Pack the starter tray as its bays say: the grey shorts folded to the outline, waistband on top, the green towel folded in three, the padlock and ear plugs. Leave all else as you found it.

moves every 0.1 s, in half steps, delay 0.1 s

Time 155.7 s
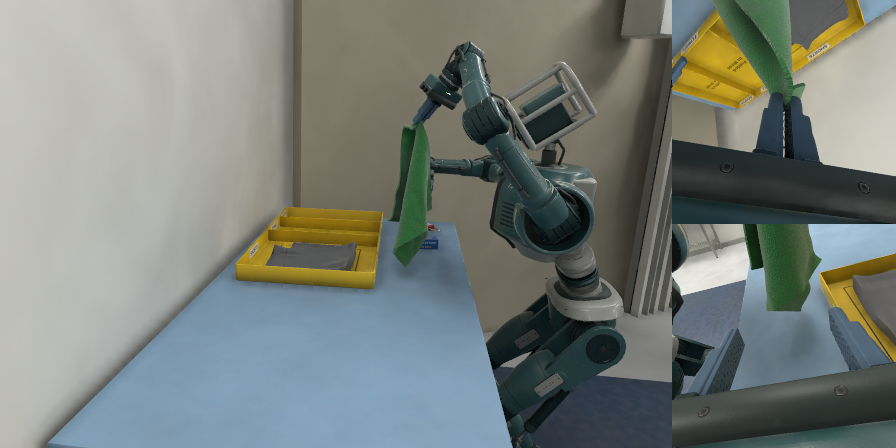C515 R568587682486526404401500515079e648578754 L557528628447582521423463448004e584519552

L500498500483524499500e499498506
L500500500483526499500e507492503
L500500500485526499500e513490502
L501498498485524499500
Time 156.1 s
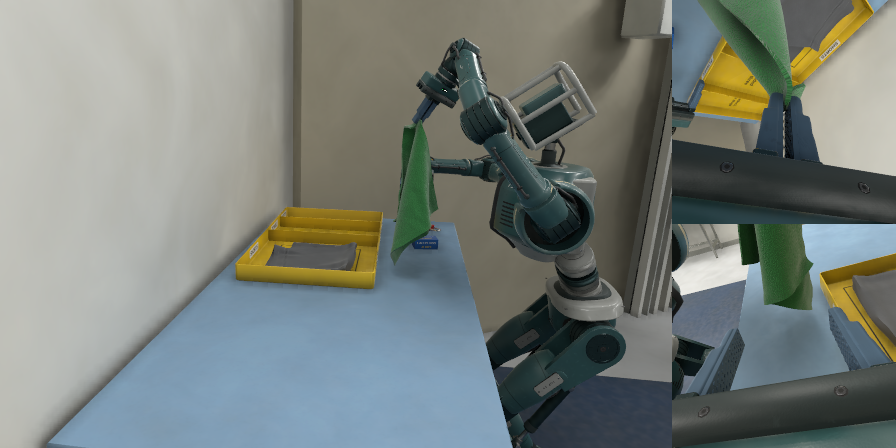C515 R568587682486526404401500515079e648578754 L557527628452585520415459467004e584519553

L501498498483524499500
L500498500483526499500e505494509
L498498499484526497500e512488503
L501498498483524499500
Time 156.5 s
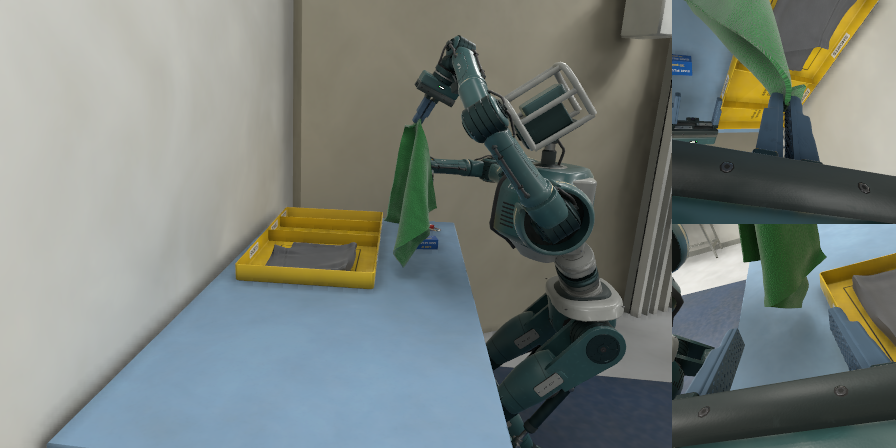C515 R568587682486526404401500515079e648578754 L557527628456588519410458489004e585518555

L501500498483524499500e510492507
L501502498485526499500e511492505
L499498497486526498500
L499500497484524497500
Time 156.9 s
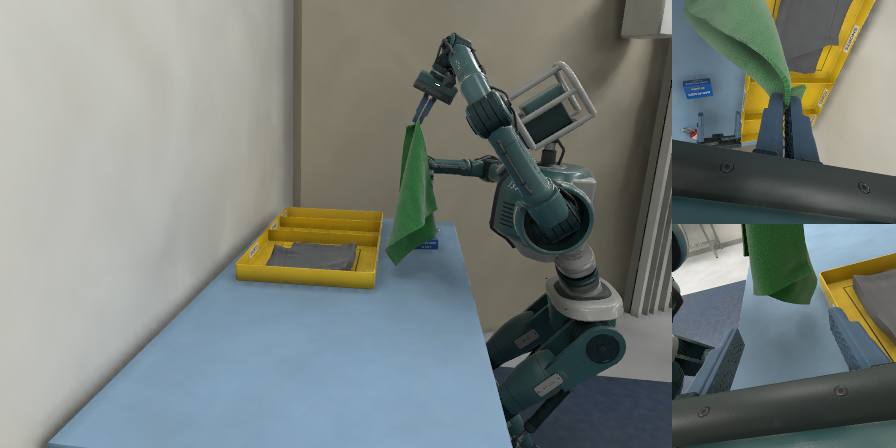C515 R568587682486526404401500515079e648578754 L557527628461590516409459510004e588516556

L498502499483524499500e506494510
L498500499484526501500e513488504
L499498497488528503500
L499500497490528502500
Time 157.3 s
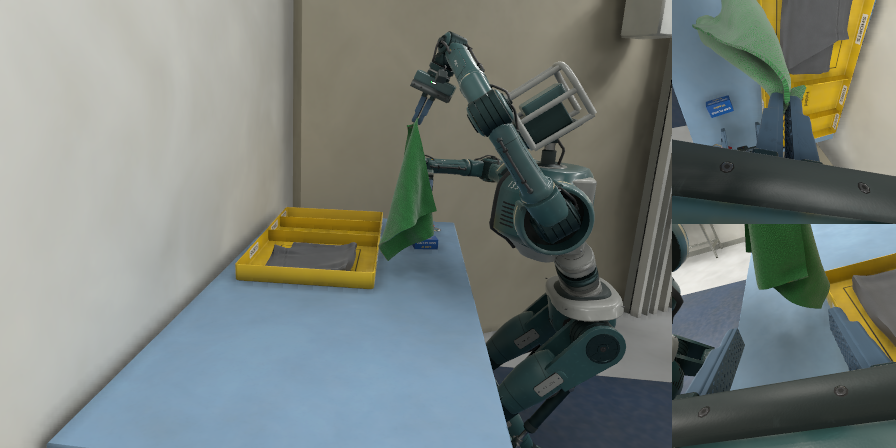C515 R568587682486526404401500515079e648578754 L557527627464593512413462531004e589515558

L498502499490528502500
L498500499488528501500
L498500499488528503500e501500503
L496502498489526504500e510496498
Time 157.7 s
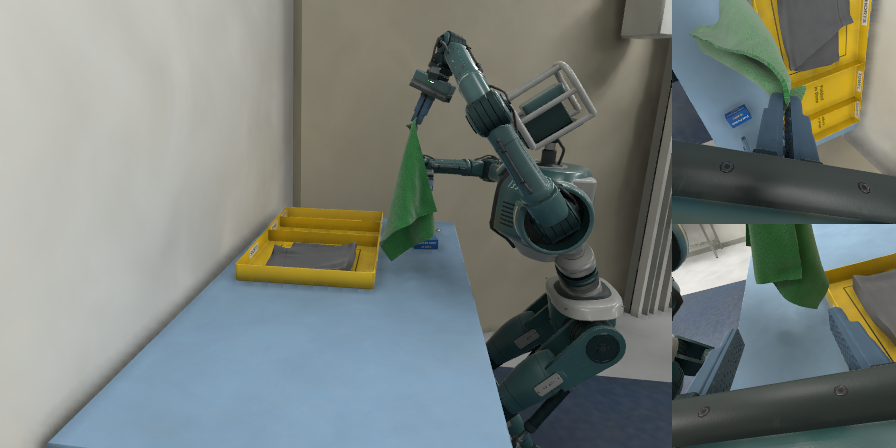C515 R568587682486526404401500515079e648578754 L557527627465593512422464551004e587515558

L497502496490526502500e511494496
L499500497490528502500
L498500499490528502500
L498502499489528504500
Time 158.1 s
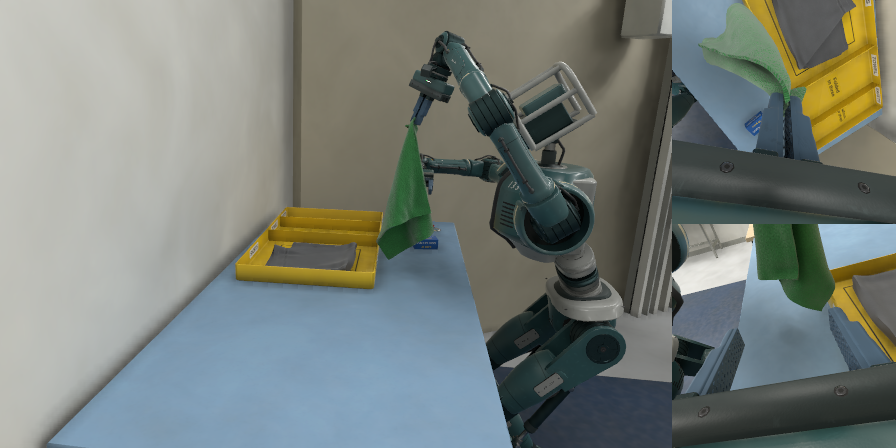C515 R568587682486526404401500515079e648578754 L556527626466593512435467568004e589515558

L498502499488528503500
L498502499488528503500e499500502
L498502499490528502500e507494499
L499502497490528502500e511492496
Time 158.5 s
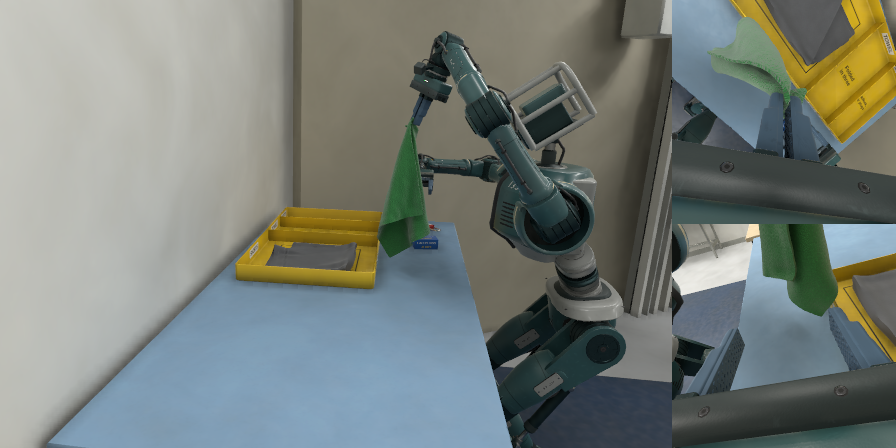C515 R568587682486526404401500515079e648578754 L556528626467594511451473583004e587516559

L501502498490528502500
L500502500489528504500
L500504500489528504500
L500506500489526504500
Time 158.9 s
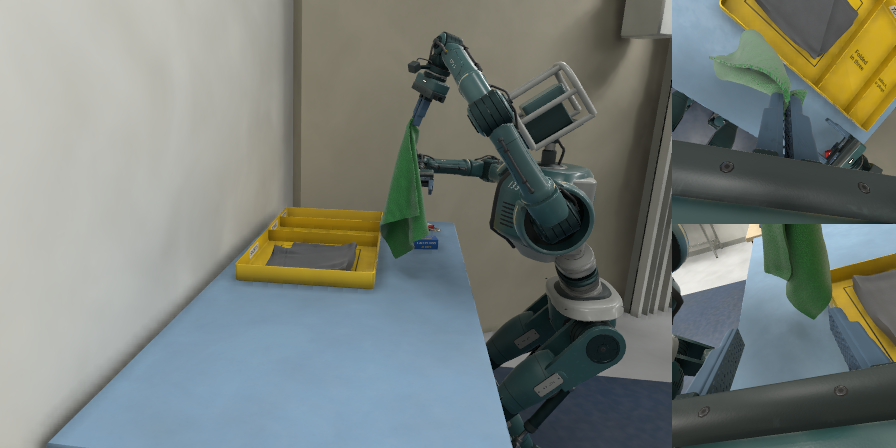C515 R568587682486526404401500515079e648578754 L555528626467594511470478593004e588515558

L500506500492524503500
L500508500492524503500e497502496
L500508500492522503500e500500496
L500506500493518501500
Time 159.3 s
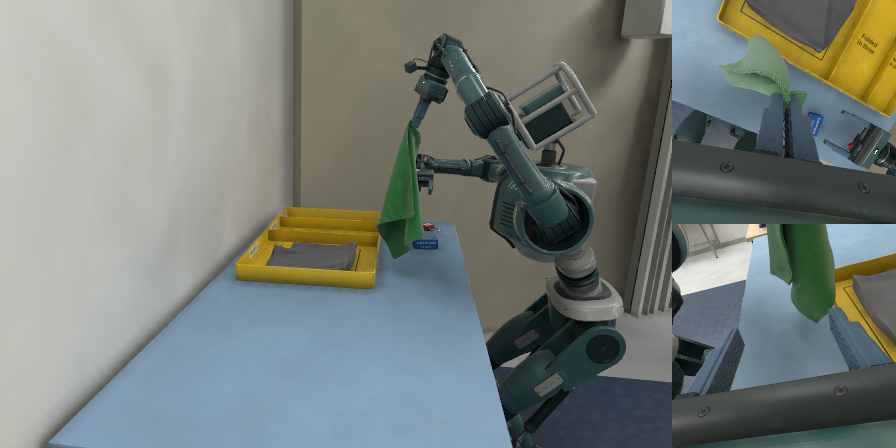C515 R568587682486526404401500515079e648578754 L555530626467594511488484598004e587516558

L500506500495516502500
L500506500495516502500
L500504500495514502500
L500504500497510501500
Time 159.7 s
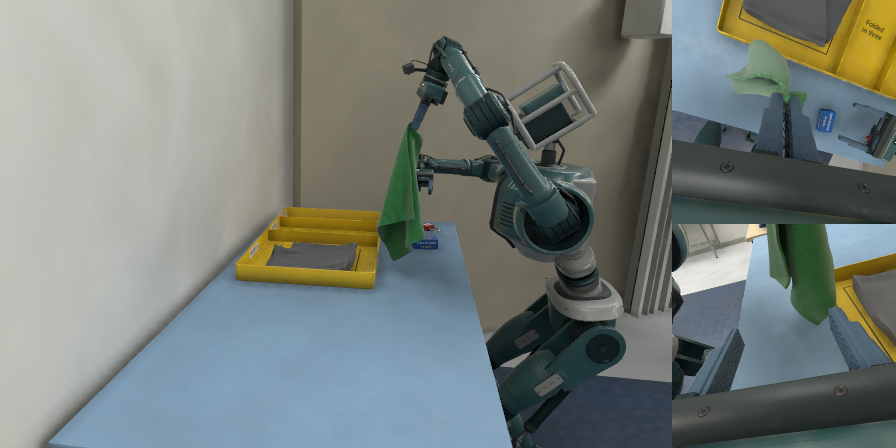C515 R568587682486526404401500515079e648578754 L555531626467594511500488599004e586517557

L500504500497508501500
L500502500497506501500e508494497
L500500500497506501500e514490498
Le512490497
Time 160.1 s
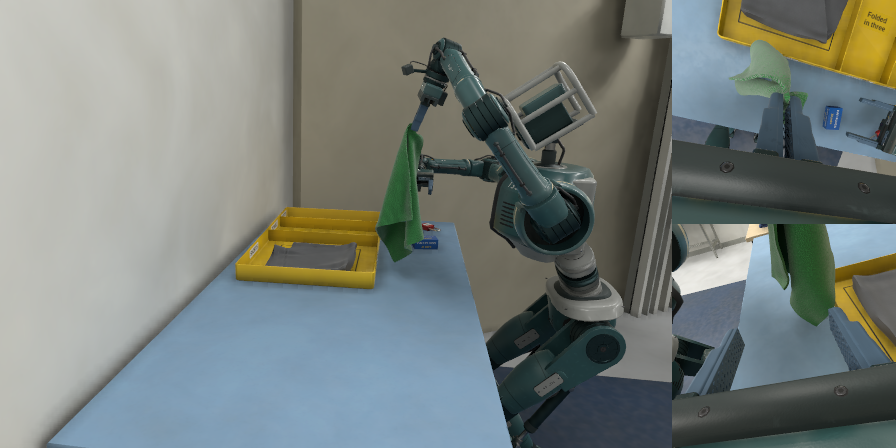C515 R568587682486526404401500515079e648578754 L555532626468594511507491599004e586517557

L500500500
hold
hold
hold
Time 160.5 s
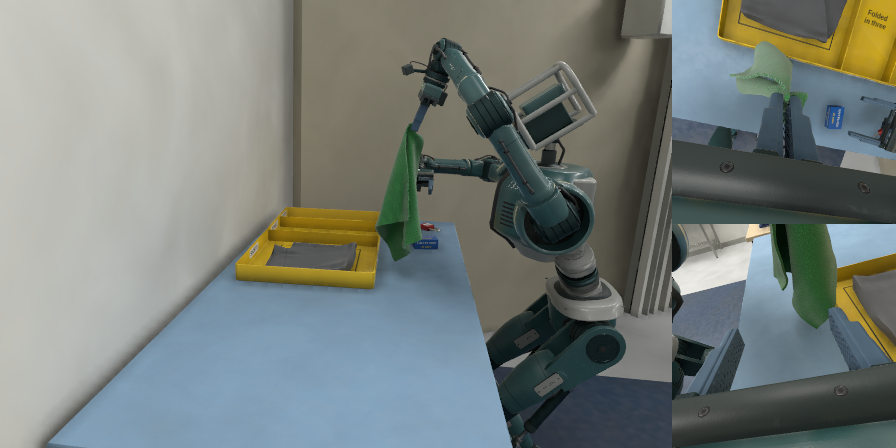C515 R568587682486526404401500515079e648578754 L555532626467594511508491599004e588516556

hold
hold
hold
hold
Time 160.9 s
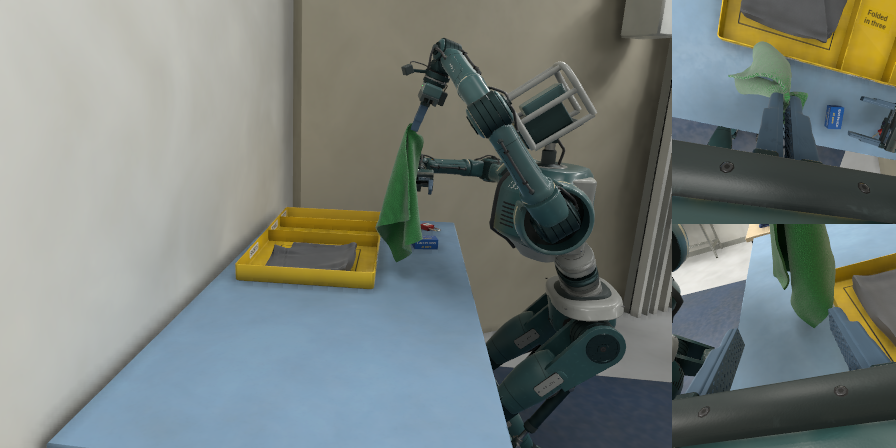C515 R568587682486526404401500515079e648578754 L555532626467594511508491599004e588516556

hold
hold
hold
hold
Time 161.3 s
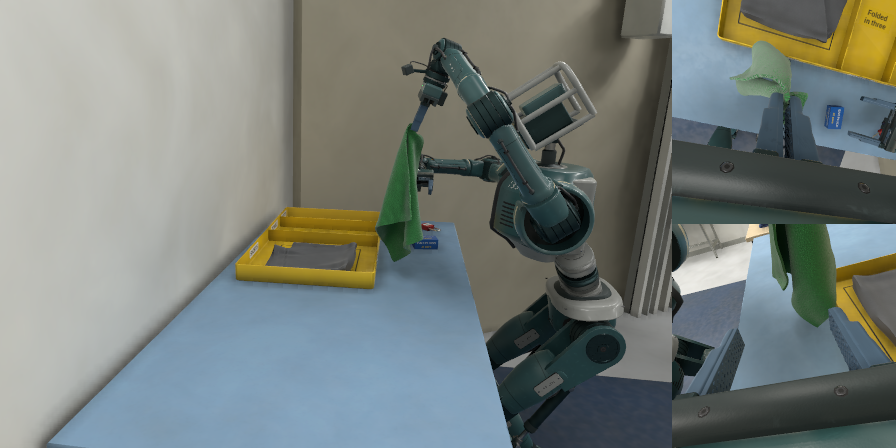C515 R568587682486526404401500515079e648578754 L555532626468594511508491599004e588516556

hold
hold
hold
hold
hold
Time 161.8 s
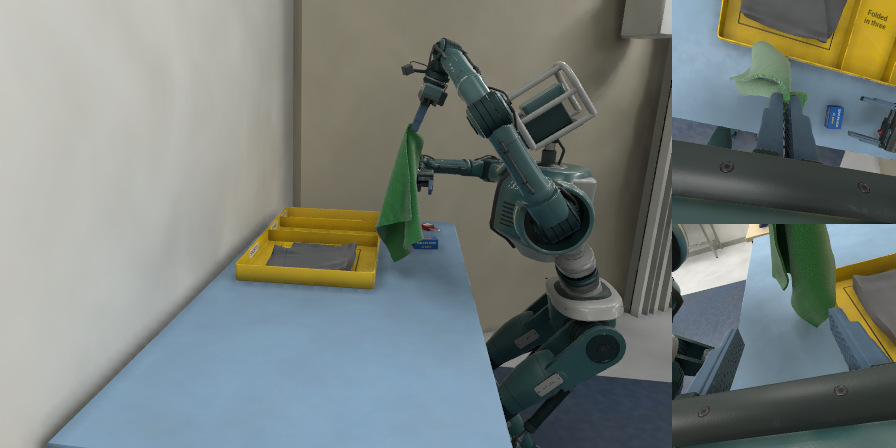C515 R568587682486526404401500515079e648578754 L555532626467594511508491599004e588516556

hold
hold
hold
hold
